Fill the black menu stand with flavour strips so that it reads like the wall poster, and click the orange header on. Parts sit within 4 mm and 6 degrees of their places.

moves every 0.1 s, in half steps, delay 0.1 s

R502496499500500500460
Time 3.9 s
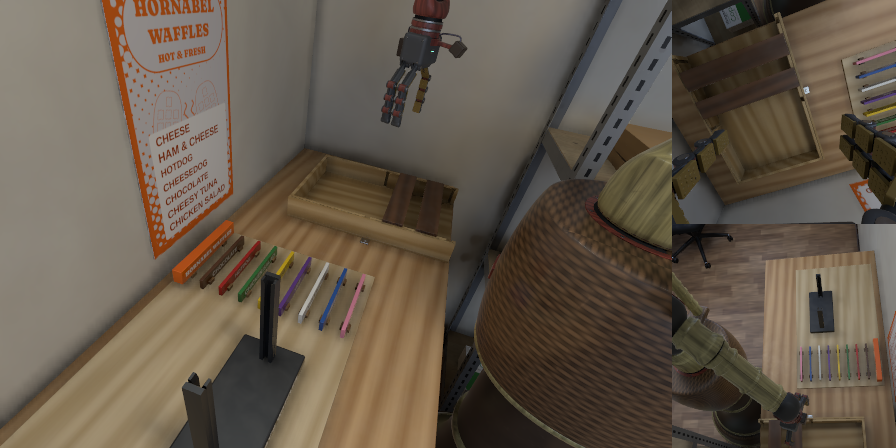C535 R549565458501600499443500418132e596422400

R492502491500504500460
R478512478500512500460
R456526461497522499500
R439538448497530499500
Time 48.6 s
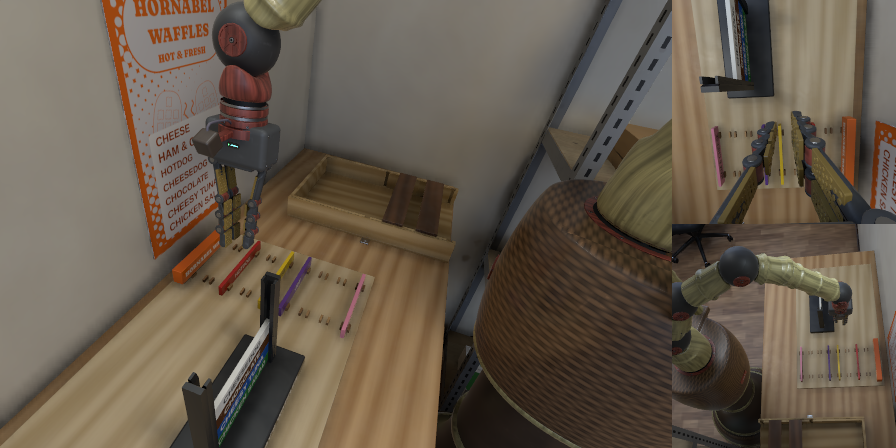C535 R472592368498599488405501531019e548445367

R485564588
R486568585
R486572581
R486574578
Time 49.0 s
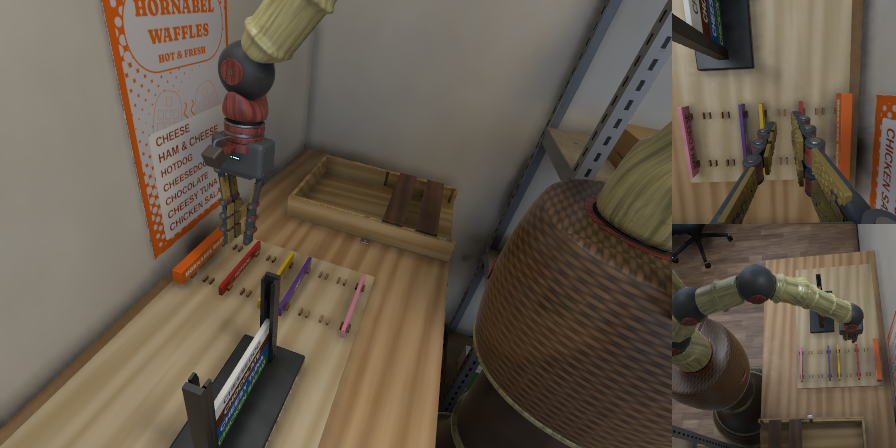C535 R469606385498599488405502531019e541457378

R488578570
R489576560
R494564541
R498548524
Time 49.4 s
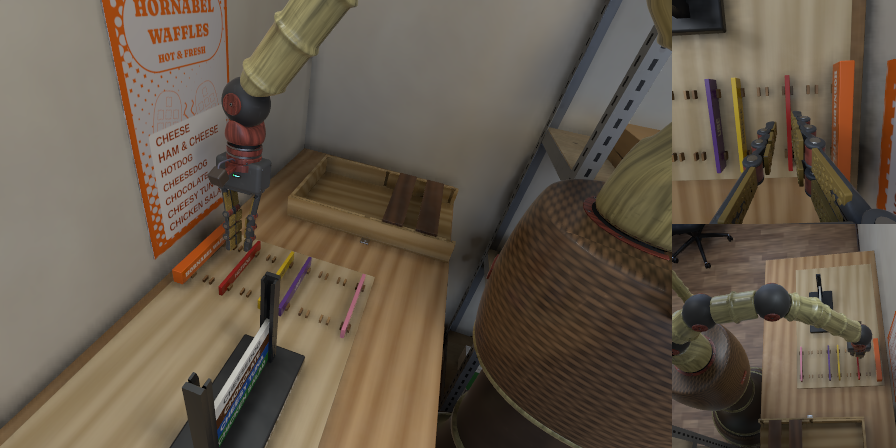C535 R466622399498599488405502531019e535471387

R501524509
hold
hold
hold
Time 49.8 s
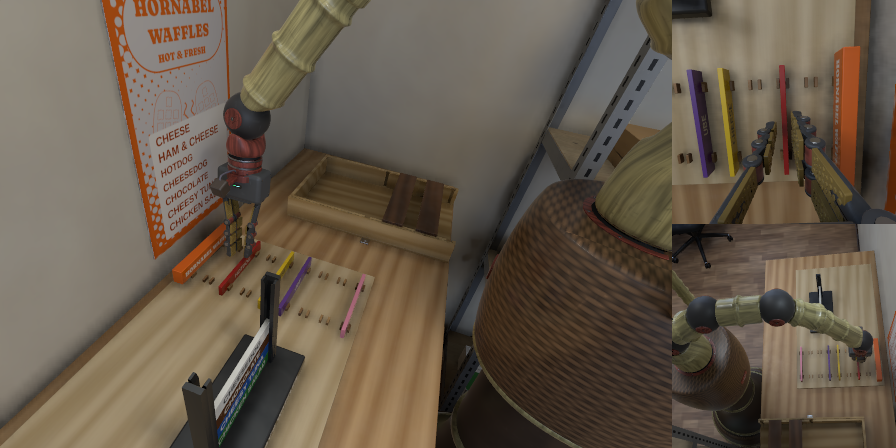C535 R466627401497599489405501531019e533477389

hold
R500512500
R500528500
R502542499
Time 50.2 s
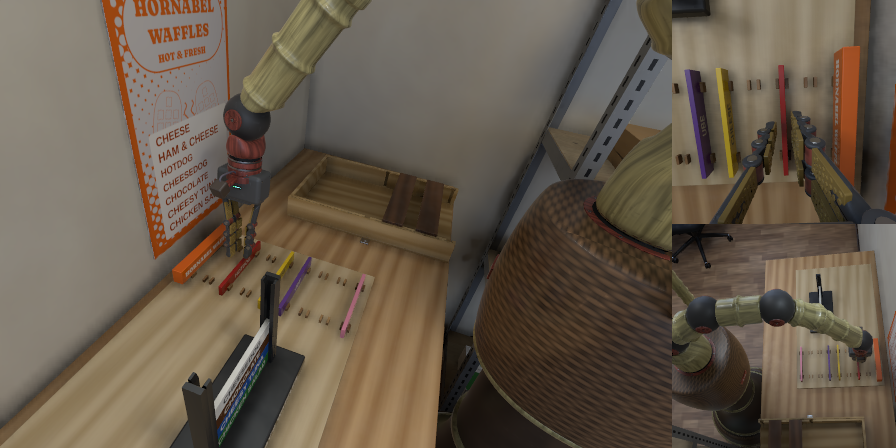C535 R465629401497599489405501531019e533478389

R503542501
R504534500
R504524500
R504510500
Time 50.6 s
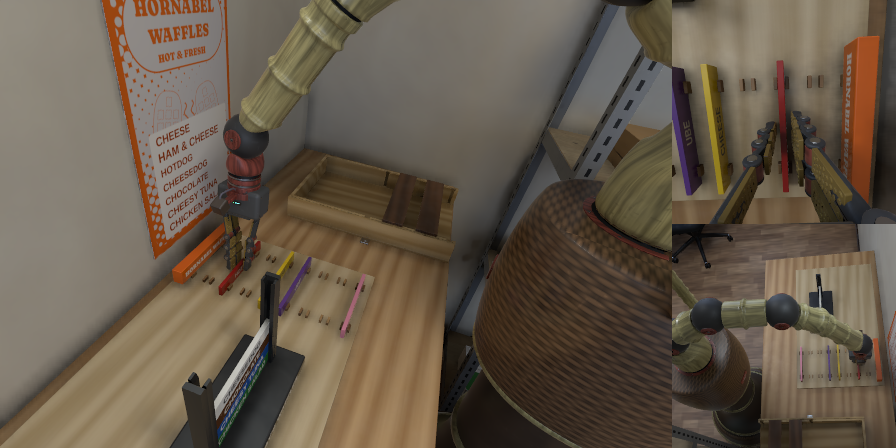C535 R465637401498599489405501531019e531485390

R504502500
hold
R503496501500500500481
hold
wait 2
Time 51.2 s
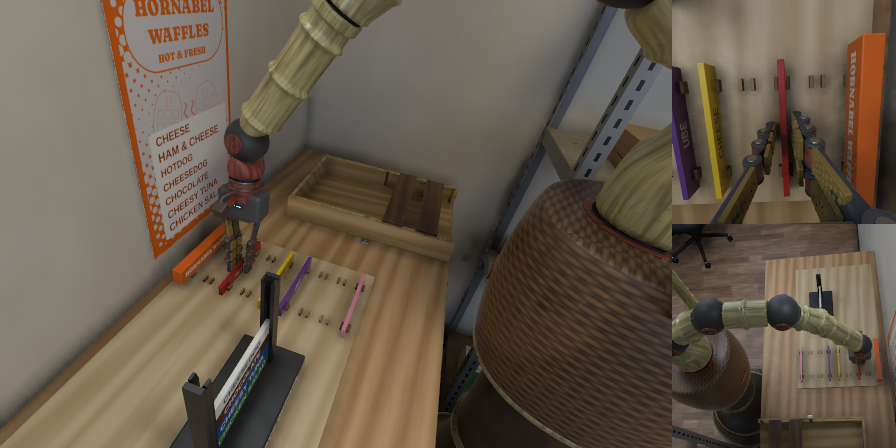C535 R466639401498599489405501531019e530486390

hold
hold
hold
hold
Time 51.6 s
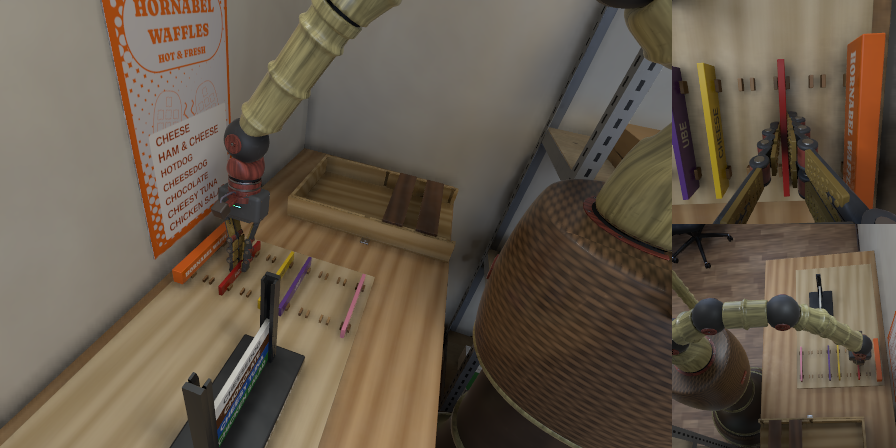C535 R465638401497599489405501531008e530486390

hold
hold
hold
hold
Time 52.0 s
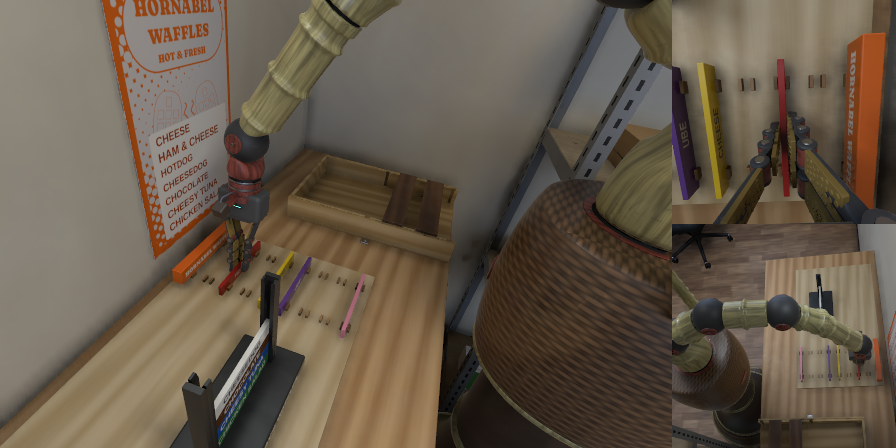C535 R465639401498599489405501531007e530486390

R503482501
R502466499
R502446496
R507434489
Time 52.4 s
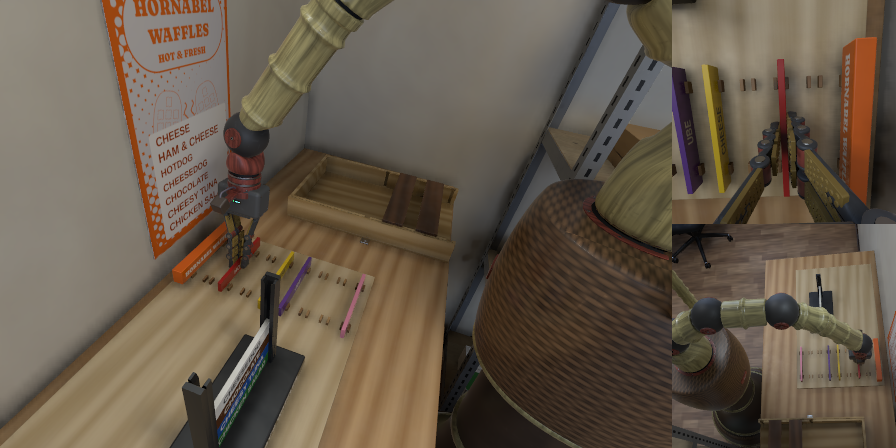C535 R465635401497599489405501531007e531484389

R509414476
R515402458
R516400441
R519406430
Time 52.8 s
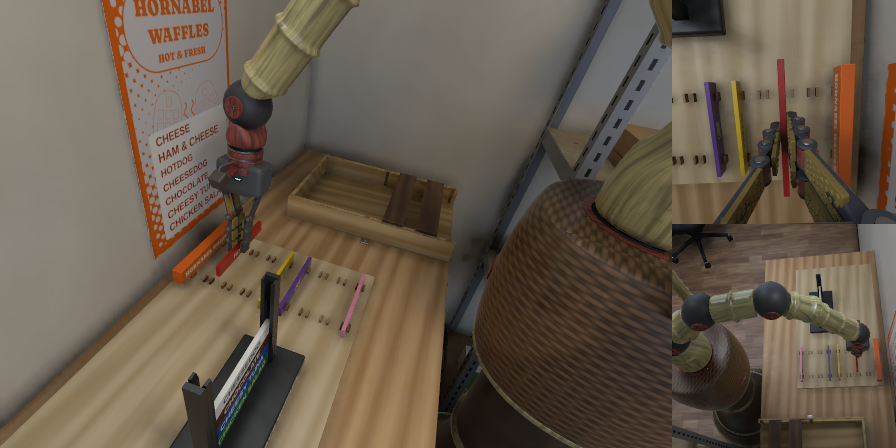C535 R467618395497599489405500531007e535470386

R518414421
R520418416
R522424412
R524428408
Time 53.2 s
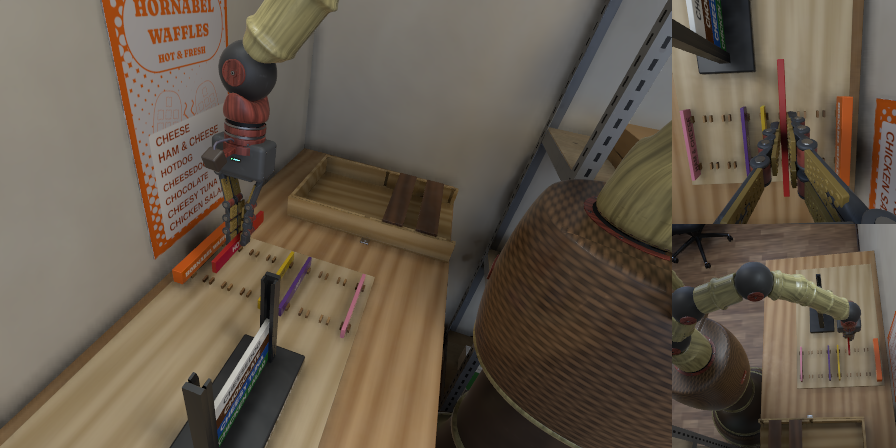C535 R470601379497599489405500531007e542455376

R524434404
R525438401
R524442399
R525446398
